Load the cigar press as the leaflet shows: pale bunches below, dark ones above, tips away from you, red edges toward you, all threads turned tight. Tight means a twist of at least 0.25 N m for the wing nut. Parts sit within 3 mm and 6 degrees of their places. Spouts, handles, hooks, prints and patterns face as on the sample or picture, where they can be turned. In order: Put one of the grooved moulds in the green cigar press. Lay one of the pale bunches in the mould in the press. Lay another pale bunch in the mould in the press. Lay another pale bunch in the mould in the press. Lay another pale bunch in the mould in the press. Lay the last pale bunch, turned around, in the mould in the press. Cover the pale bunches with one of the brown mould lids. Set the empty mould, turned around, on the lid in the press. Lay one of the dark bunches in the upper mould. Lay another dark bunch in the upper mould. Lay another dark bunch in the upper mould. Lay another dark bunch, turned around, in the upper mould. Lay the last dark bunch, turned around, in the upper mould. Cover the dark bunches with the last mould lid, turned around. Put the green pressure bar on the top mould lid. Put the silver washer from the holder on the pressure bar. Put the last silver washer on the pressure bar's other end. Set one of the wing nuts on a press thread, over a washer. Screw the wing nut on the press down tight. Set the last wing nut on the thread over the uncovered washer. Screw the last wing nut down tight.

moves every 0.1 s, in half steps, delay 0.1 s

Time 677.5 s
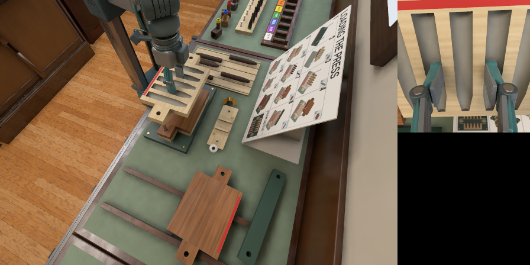C563 R479603347500600500538500593045e471549371

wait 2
R499500502
R501502503499500497500
R501506503
R501510503
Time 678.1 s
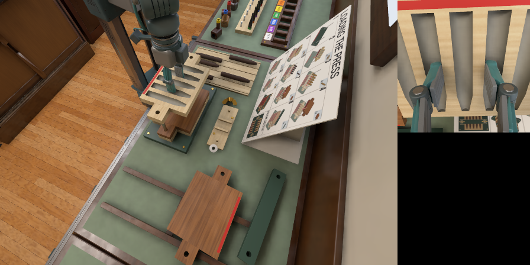C563 R479604348500600500539500592045e470549371

R500518500
R500530500
R500546500
R500560500
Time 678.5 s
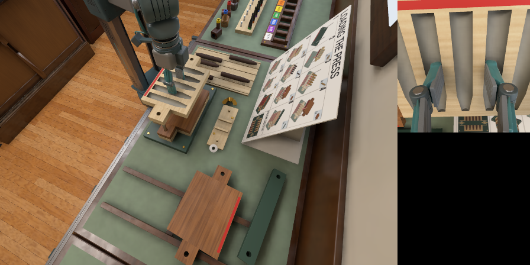C563 R479606348501600500539500592045e470552372

R502572501
R502576501
R502572501
R500562500
